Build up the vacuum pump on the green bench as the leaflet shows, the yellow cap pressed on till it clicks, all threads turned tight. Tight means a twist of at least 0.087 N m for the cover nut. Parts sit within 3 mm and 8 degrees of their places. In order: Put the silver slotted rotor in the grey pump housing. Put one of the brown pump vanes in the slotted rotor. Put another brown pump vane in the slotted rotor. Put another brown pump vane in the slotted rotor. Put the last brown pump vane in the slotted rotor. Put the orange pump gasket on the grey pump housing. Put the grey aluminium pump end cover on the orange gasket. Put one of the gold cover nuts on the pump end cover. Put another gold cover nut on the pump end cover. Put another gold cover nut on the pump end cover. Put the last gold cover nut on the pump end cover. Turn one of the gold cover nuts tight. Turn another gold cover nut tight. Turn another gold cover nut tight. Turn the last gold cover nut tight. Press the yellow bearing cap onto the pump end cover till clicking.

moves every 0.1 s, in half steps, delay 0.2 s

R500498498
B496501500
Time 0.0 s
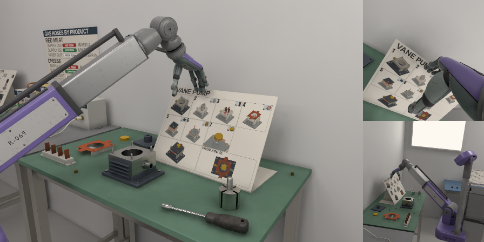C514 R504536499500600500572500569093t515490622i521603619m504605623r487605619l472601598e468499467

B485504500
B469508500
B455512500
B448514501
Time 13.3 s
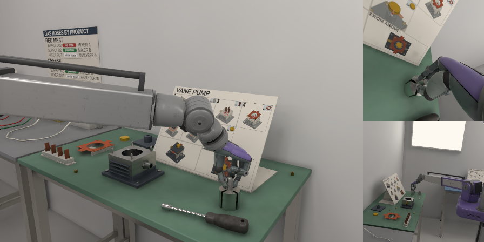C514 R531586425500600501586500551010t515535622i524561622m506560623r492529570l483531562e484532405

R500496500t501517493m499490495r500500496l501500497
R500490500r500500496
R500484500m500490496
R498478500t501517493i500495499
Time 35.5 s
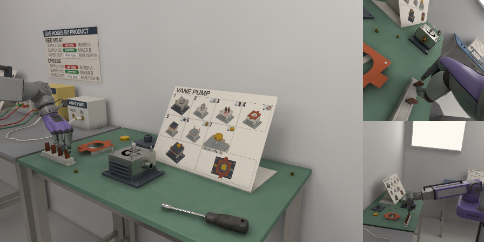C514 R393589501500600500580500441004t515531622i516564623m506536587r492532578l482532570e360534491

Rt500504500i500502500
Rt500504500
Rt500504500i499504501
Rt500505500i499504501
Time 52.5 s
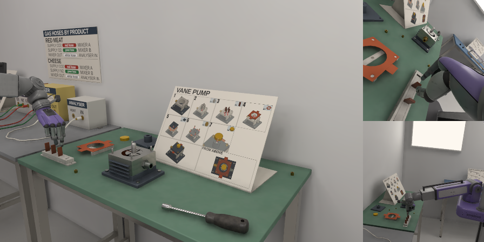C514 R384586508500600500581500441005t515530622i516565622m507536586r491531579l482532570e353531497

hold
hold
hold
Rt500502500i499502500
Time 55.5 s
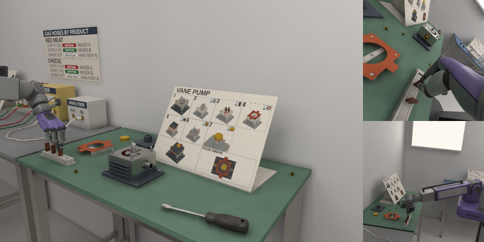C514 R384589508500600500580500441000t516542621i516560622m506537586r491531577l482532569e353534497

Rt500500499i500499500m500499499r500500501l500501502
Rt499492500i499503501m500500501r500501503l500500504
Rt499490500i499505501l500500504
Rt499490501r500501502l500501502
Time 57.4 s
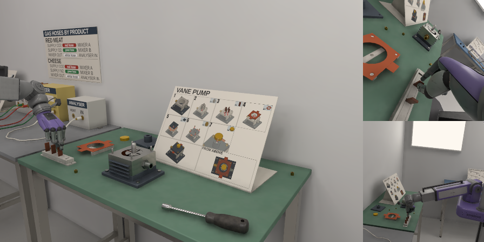C514 R384589508500600500580500441000t515539622i516561622m506537587r491531579l482532570e353534497

hold
Rt499504499
Ri500498499
Ri501496499
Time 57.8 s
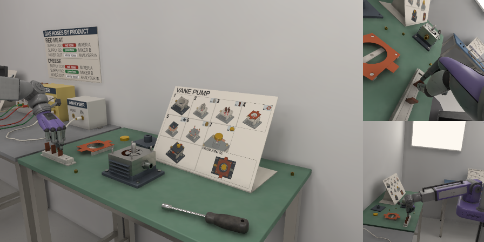C514 R384589508500600500580500441000t516540623i516562622m506537588r491531579l482532570e353534497

Ri500499500
Ri499504501
hold
Ri500499500
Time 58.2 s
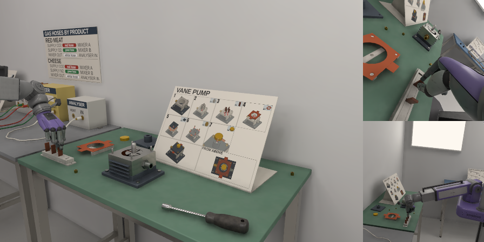C514 R384589508500600500580500441000t515541623i516560622m506537588r491531579l482532570e353534497

Rt500501499i501496499
Ri501495499
hold
Ri499504501
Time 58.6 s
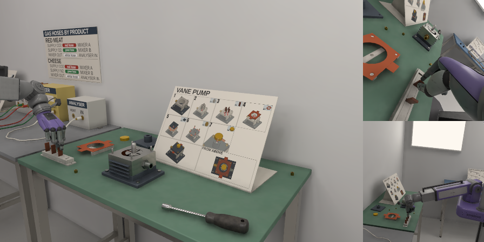C514 R384589508500600500580500441000t516541623i516562622m506537588r491531579l482532570e353534497

Rt499501500
Ri499503501
Ri500498500
Ri501496499
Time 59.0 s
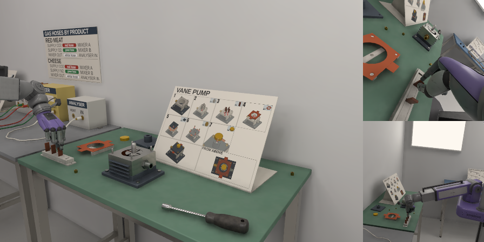C514 R384589508500600500580500441000t516540622i516563622m506537587r491531579l482532570e353534497

Rt500501499i501495499
hold
Ri499504501
hold
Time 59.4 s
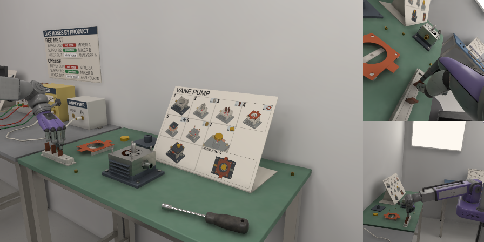C514 R384589508500600500580500441000t515539623i516559622m506537587r491531579l482532570e353534497

Ri499503501
Rt499500500i500497500
Ri501496499
Ri501495499
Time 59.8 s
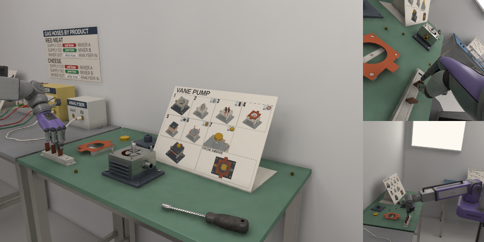C514 R384589508500600500580500441000t515540622i516563622m506537587r491531579l482532570e353534497

hold
Ri499504501
Ri499503501
Ri500499500
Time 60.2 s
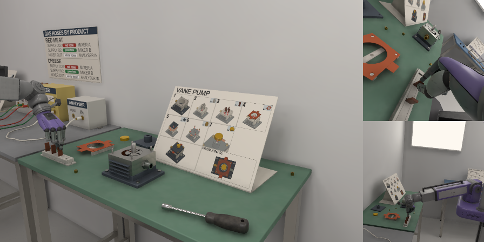C514 R384589508500600500580500441000t515539622i517558621m506537587r491531579l482532570e353534497

hold
Ri501496499
Ri501496499
hold
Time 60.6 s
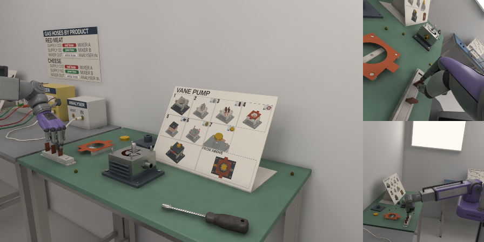C514 R384589508500600500580500441000t515539622i516559622m506537587r491531579l482532570e353534497

Rt500503499i499502501
Rt501508497i500498500m500499498r500499497l500500499
Rt501511496i501494499m500498496r500499496l501499496
Rt501509496r500499496
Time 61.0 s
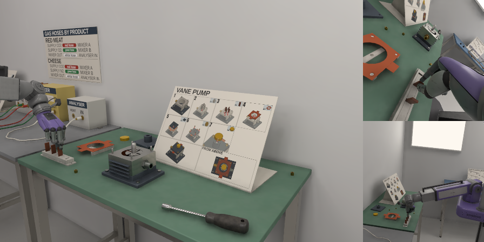C514 R384589508500600500580500441000t515539622i517557621m506537587r491531579l482532570e353534497

Rt500510497i501492498m500498496r500499496l502499496
Rm501498496r500499496l502500496
Rm501498496r500499496l501500496
Rt501511496m501498496r500499496l501499496
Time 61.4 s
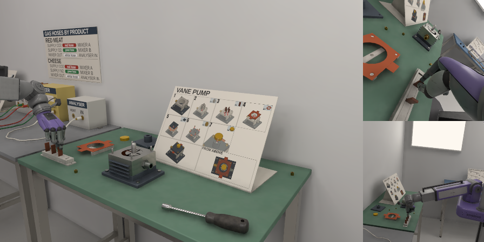C514 R384589508500600500580500441000t516541622i517556621m506536585r492530575l483531566e353534497

Rm500498496r500499496l500499496
Rm500498496r500499496l500500497
Rm500498496r500499496
Rm500498496r500499496l500501498
hold
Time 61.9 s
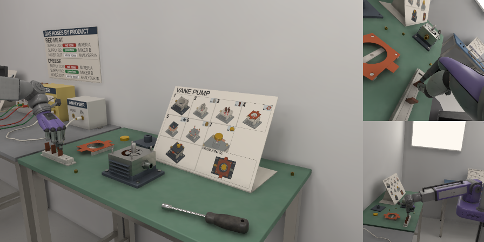C514 R384589508500600500580500441000t516541622i517556621m506535583r492529569l484530559e353534497

Rm500499496r500500497
hold
Rm501499496r500501498
R502488498m501499496r500501498
R502478498
R502462498m500499496r500500498
R500452498
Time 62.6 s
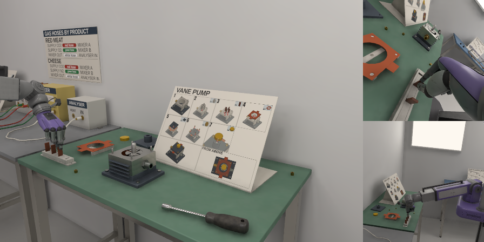C514 R384589508500600500580500441000t516541622i517556621m507535579r492529565l483531557e353533497

R500450498m500499496
R500458500m500499496
R502476498
R502488498m500499496
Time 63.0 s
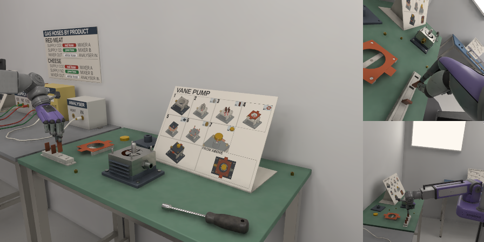C514 R384581508500600500580500441000t515541622i517556621m507534576r492529564l483531557e353527497

hold
hold
hold
R504472497500516500500
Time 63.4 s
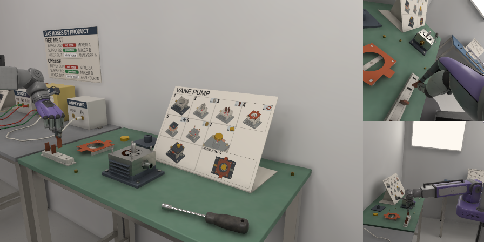C514 R384578508500600500580500441000t515541622i517556621m507533571r492529564l483531557e353524497

R511444494502534500500
R532420483502544500500
R556418470500542500500
R581432458
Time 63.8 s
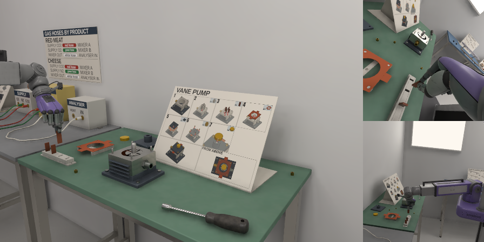C514 R385571507500600501572500430000t515541622i517556621m507533571r492529564l483531557e355520499

R596454450500508502500
R605470444500496502500
R609474442500490500500
R607478444500488500500
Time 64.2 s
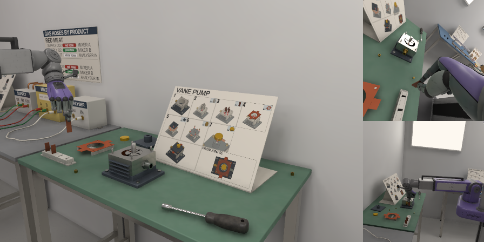C514 R400560499499600501561501421000t515541622i517556621m507533571r492529564l483531557e368510497

R607478444502488500500
R609478444502488500500
R609478444502488500500
R609478442500486498500
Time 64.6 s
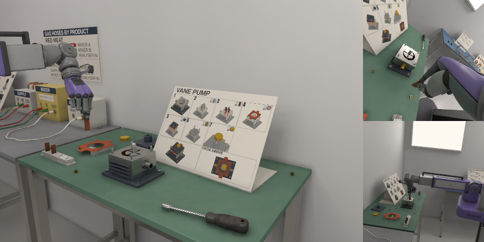C514 R420556489497600502566503425000t515541622i517556621m507533571r492529564l483531557e385506487

R607480444500486498500
R603488445502488498500
R598500449502490500500
R581524458502490500500
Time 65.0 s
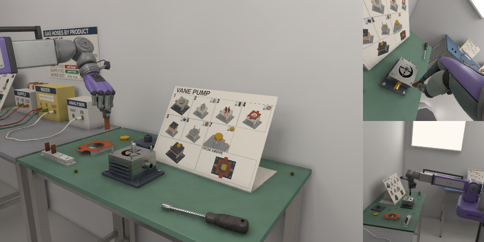C514 R440552479497600502572503431000t515541622i517556621m507533571r492529564l483531557e401502477

R558548469
R536564481500496498500
R517568489
R505562495500498498500
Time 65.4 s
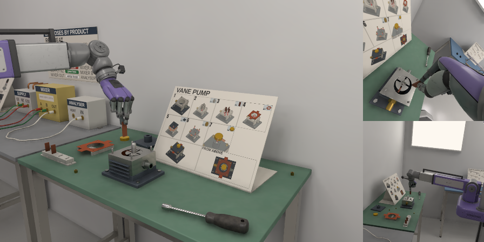C514 R455557471496600503576505435000t515541622i517556621m507533571r492529564l483531557e414505469

R499554496
R499534496
R500514498
hold
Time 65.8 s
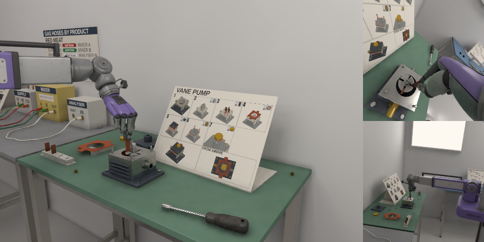C514 R456569471497600502576504436000t515541622i517556621m507533571r492529564l483531557e415515468

hold
hold
R500498498500504500500
R499500496500508502500
R499504496
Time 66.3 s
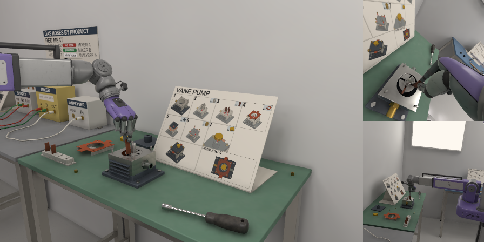C514 R456570471497600502576504436000t515541622i517556621m507533571r492529564l483531557e415517468

R501508496
R501508496
R502506498
hold
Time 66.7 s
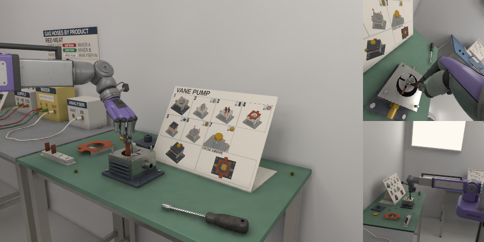C514 R456571470496600502574505433000t515541622i517556621m507533571r492529564l483531557e416518468

hold
hold
R500514498
R498530498
R498540498
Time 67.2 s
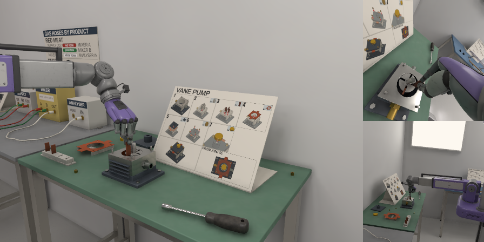C514 R456572470496600502574505433000t515541622i517556621m507533571r492529564l483531557e416519468

R498536498t503511495i501494498m500500499
R500522498
hold
R500500498t501509497i501492498
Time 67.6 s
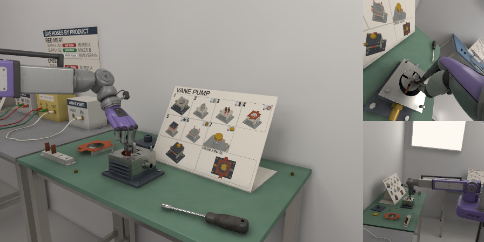C514 R456579470496600502574505433000t515541622i517557621m507533571r492529564l483531557e416524468

hold
hold
Rt501505498i501496499r500500499
Rt500501499i500501500r500500499
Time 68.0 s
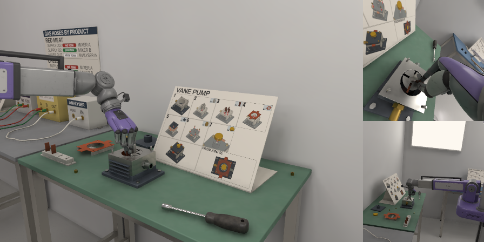C514 R456580470496600502574505433000t515542622i516558621m507533570r492529564l483531557e416525468

Rt500500499r499500500
Rt500500499i499501500r499500500
Rt501499500i500501500r500500499
Rr501500500
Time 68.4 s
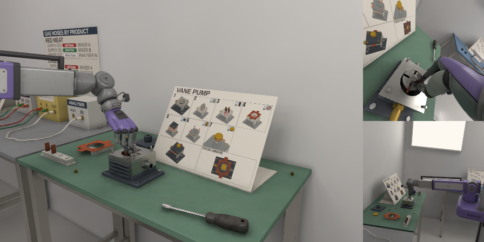C514 R456580470496600502574505433000t515541622i516559622m507533570r492529565l483531557e416525468

Rt500496500i499505501
Rt500496500i499504501
Rt499495500m500500503r499500503l500500502
Rt500495500i500501500m500501510r499500505l500499505
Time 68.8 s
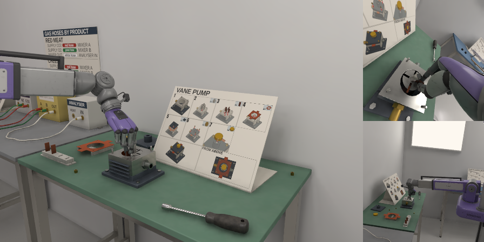C514 R456580470496600502574505433000t516540622i516560622m507533570r493529565l483531557e416525468

Rt500496500m500501507r499502509l499501507
R500494498500498500500t500497500m500502510l500500507
R500472498500490500500t500497500i500501500m500503508r500501504l500501508
R500444498500478498500m500502508r499501504l500501506
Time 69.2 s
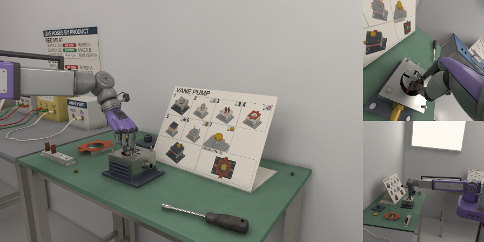C514 R456580470496600502574505433000t515534622i516564622m507533577r492529570l483530561e416525468

R494414501502466498500l500501502
R485398506502460498500l500501502
R458406520502464500500r500501501l500501502
R432428534502474500500
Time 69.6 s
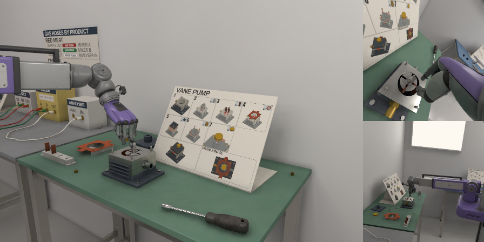C514 R456571470496600502582504443004t515531622i516565622m507536586r491531577l482532568e414518466

R410462545500488498500
R400488551500500498500
R395506556500506500500l500500501
R395510556500510500500
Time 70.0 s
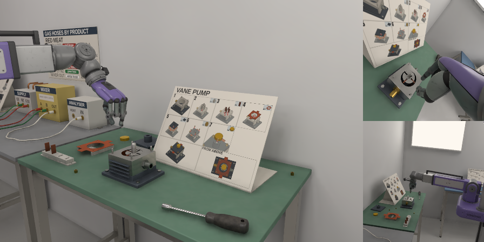C514 R445557476497600502591504458004t515531622i516565622m507536587r491532578l482532570e402506465

R397512553500510500500
R397512553500510500500
R395512556500508500500
R395512556498510500500
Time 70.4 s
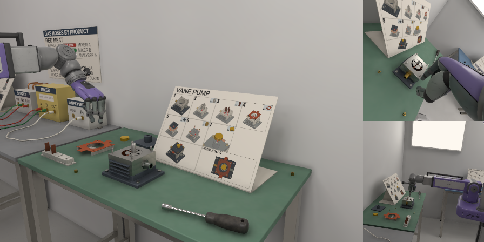C514 R425558487499600502589502454004t515531622i516565622m507536587r491532579l482532570e385508475

R395512556498510502500
R397512553500510502500
R395512556500508500500
R395514554500508500500
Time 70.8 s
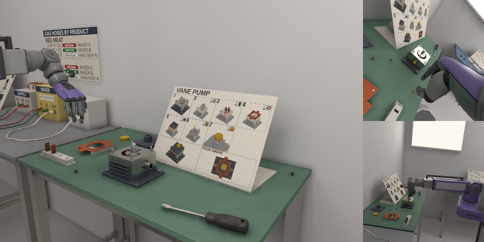C514 R406561497499600501586501449004t515531622i516565622m507536587r491532579l482532570e369510485

R399524553500508500500
R404538550500510502500
R425564539
R447586526500506502500
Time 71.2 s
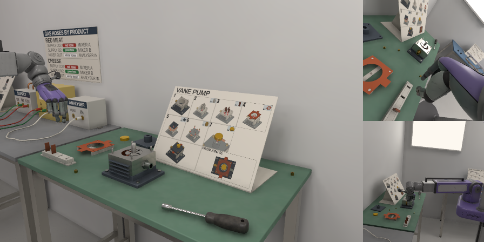C514 R386564508501600501583500444004t515531622i516565622m507536587r491532579l482532570e354513496

R471588512
R489572506
R500540500
R502516498
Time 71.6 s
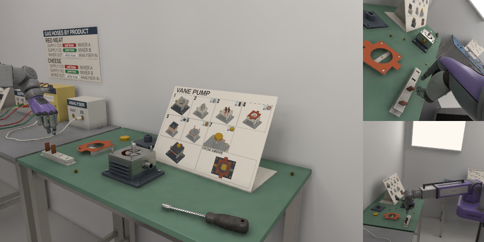C514 R375578514500600500581500441004t515531622i516565622m507536587r491532579l482532570e345524503

hold
hold
hold
R502512498
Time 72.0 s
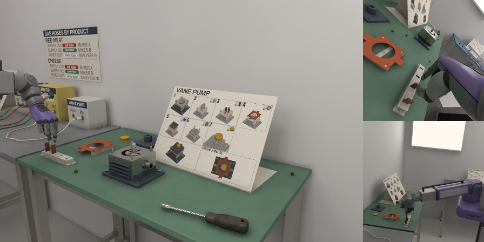C514 R374583514500600500581500441004t515531622i516565622m507536587r491532579l482532570e345529503

R501524496
R501530496
R501526496
R502516498
hold
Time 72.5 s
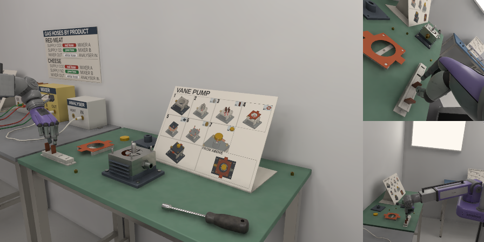C514 R374587514500600500581500441004t515531622i516565622m507536587r491532579l482532570e345532503

hold
R500498498
hold
Rt500502500i500501500
Rt500504500i500499500
hold
Rt500504500i500499500
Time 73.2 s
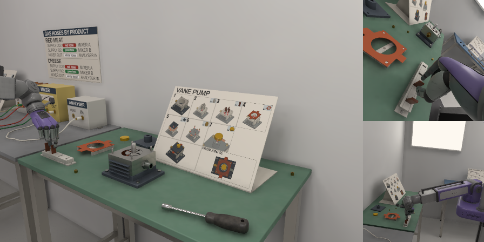C514 R375589514500600500581500441004t515531622i516565622m507536587r491532579l482532570e345534503

Rt500503501i500498500
Rt499503500i500497499
Rt499503500
Rt500504500
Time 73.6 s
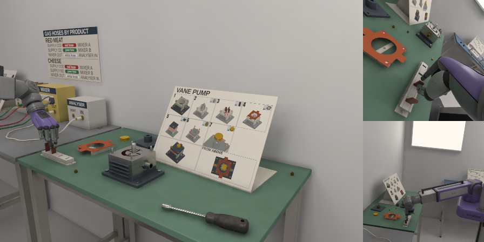C514 R375589514500600500581500441000t515535622i516564622m507536587r491532579l482532570e345534503

Rt500504500i499503501
Rt500504500i499505501
Rt500505500i499503501
Ri500499500
